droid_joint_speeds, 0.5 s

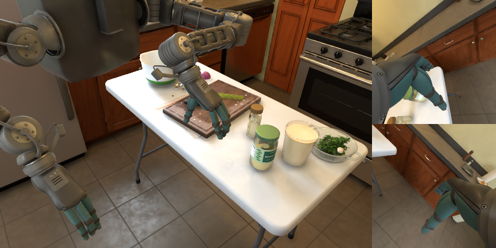R joints 5 120 -42 143 23 -30 92, 353 -375 965, 0 0 -100, 100 0 0, 96, tips 15 -12 123, 21 106 124, 4 106 125, -13 107 122. L joints 79 23 -84 118 45 -97 89, 460 -17 1051, 0 0 -100, -100 0 0, 96, tips 15 12 123, 21 -106 124, 4 -106 125, -13 -107 122. Torso joints 473. Base. Camera 785 -535 1517, -48 64 -60, 80 60 0

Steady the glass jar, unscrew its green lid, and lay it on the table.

[-0.02, -0.18, 0.02, -0.14, 0.02, 0.09, 0.02, 0.00, 0.000, 0.000, 0.000, 0.000, 0.000, 0.000, 0.000, 0.000, 0.000, 0.000, 0.000, 0.000, -0.01, 0.17, 0.01, 0.06, -0.01, 0.17, -0.19, 0.04, 0.000, -0.018, 0.006, 0.000, 0.010, 0.004, 0.000, 0.006, 0.002, 0.000, 0.004, 0.000, 0.000, 0.000, 0.000, 0.000]
